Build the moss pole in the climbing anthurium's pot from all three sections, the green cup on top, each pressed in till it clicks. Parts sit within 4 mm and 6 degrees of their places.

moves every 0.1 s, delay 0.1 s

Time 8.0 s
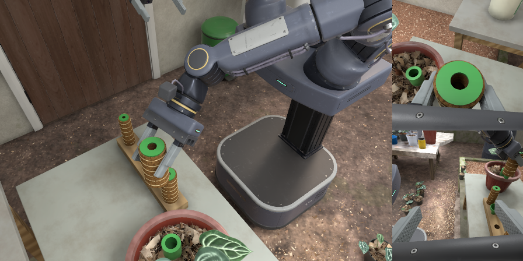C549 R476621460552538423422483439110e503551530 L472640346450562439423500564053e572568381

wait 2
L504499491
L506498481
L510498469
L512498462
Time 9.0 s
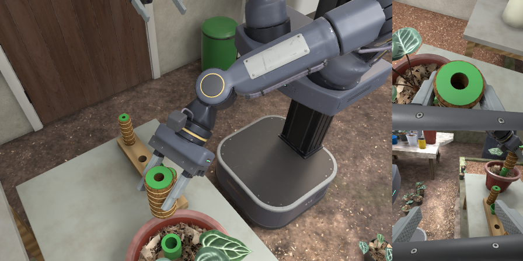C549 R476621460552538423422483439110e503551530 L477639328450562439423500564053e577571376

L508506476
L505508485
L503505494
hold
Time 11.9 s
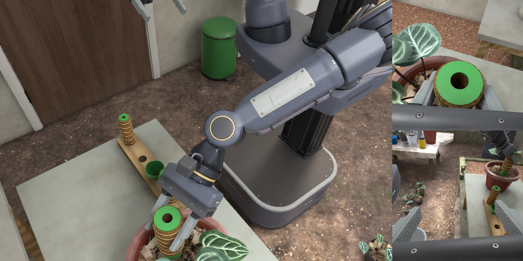C549 R477621460552538423422483439110e503551530 L481651314449561439423500564053e577578371

L501500501
hold
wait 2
L501499501501499500500
L501497501
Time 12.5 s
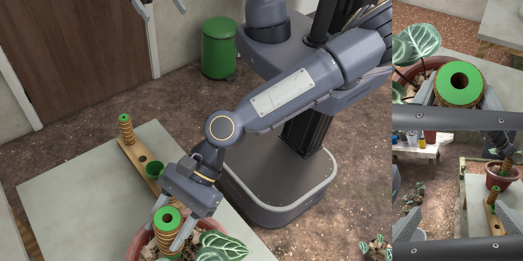C549 R476621460552538423422483439110e503551530 L481651314450561439423500564053e577578371

L501496501
hold
L501495501
L501499501
hold
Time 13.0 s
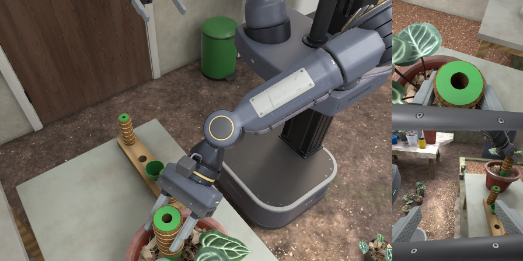C549 R476621459552538423422483439110e503551530 L481651313450562439423500563053e577578371

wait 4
L502499501500500500521
hold
hold
hold
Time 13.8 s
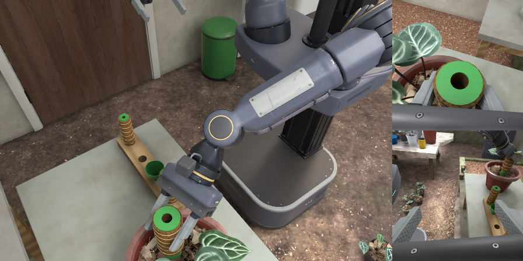C549 R476621460552538423422483439110e503551530 L481651314450561439422500563053e577578371

L501500501
hold
hold
hold
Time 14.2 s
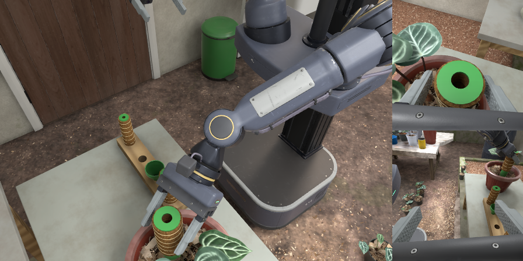C549 R476621460552538423422483439110e503551530 L481651314450562439422500563074e577578371

L508494509
L515490519500501500500
L521490533500502500500
L522496543500503500491
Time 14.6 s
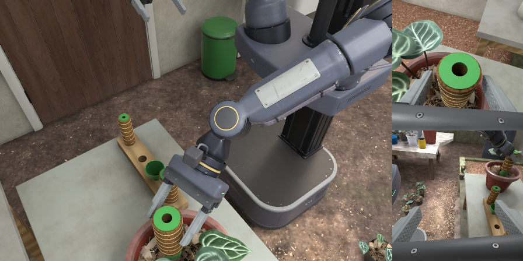C549 R476621459552538423422483439110e503551530 L484649317450561439423500563074e579574372

L517506550500505500500
L511515553500507501500
L506523553500509501500
L503526553500510501500
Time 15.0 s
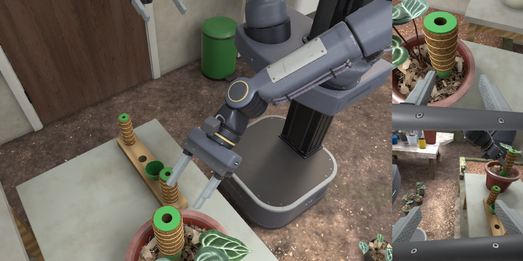C549 R476621460552538423422483439110e503551530 L491652339445561443428500570065e585568375

L501527551499510500500
L499528551499510500500
L497530548500509501500
L495530541500508501500
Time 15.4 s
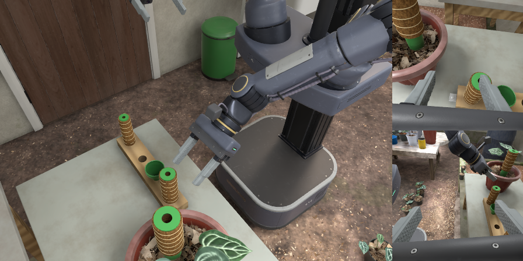C549 R476621460552538423422483439110e503551530 L490663360437560451439500579065e583572372

L493525526
L492518514500502500500
L494509505500501500500
hold
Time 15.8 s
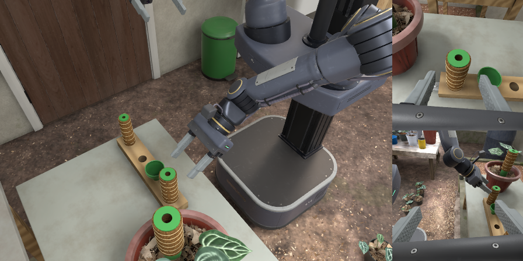C549 R476621460552538423422483439110e503551530 L487673369434560455443500582065e575582369

L501500500
hold
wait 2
L494506494
L486513488
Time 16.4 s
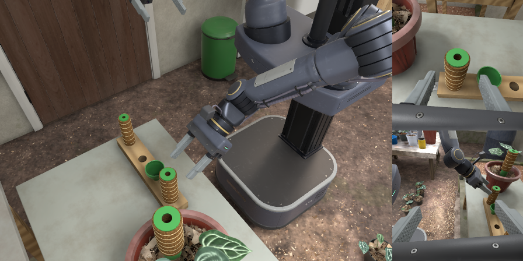C549 R476621460552538423422483439110e503551530 L487673369434560455444500583065e575583369

L478520483
L476521482500500500491
L479519484
L485514489
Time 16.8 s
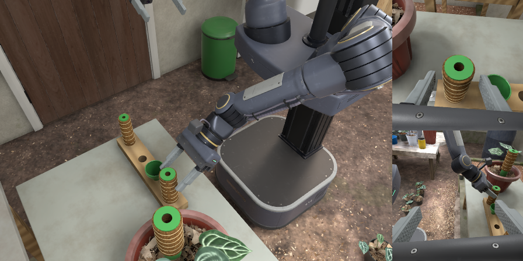C549 R476621460552538423422483439110e503551530 L480679364434560455444500583065e570590368

L493507495
L498502499
hold
L501499500500500500460
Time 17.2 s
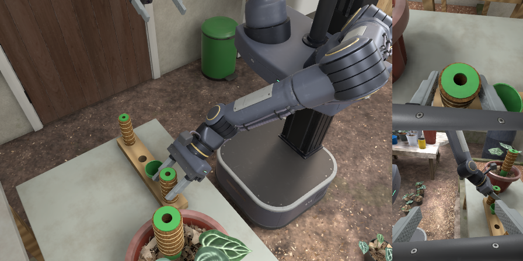C549 R476621460552538423422483439110e503551530 L475684360434560455444500583056e567595368

L501499500500500500460
L501499500500500500460
L501499500500500500490
L501499500500500500490
L501499500500499501490
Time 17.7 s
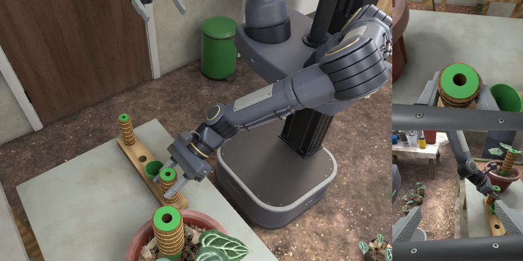C549 R476621460552538423422483439110e503551530 L475684360434560455444500583043e567595368

hold
L501499501500500500500
hold
hold
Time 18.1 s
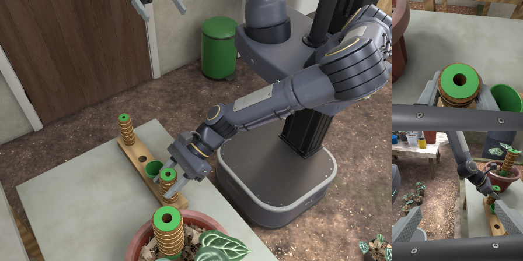C549 R476621460552538423422483439110e503551530 L475684360434560455443500582043e567595368

hold
L501489500
L501477500
L501464498
L501456495500499500500
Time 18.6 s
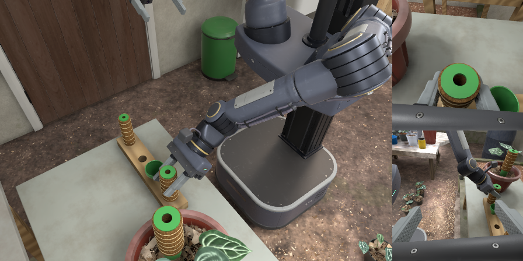C549 R476621460552538423422483439110e503551530 L475680360434560455443500582043e568591369

L502450488500498500500
L503447483499497500500
L504447479499497500500
L504448477500497500500
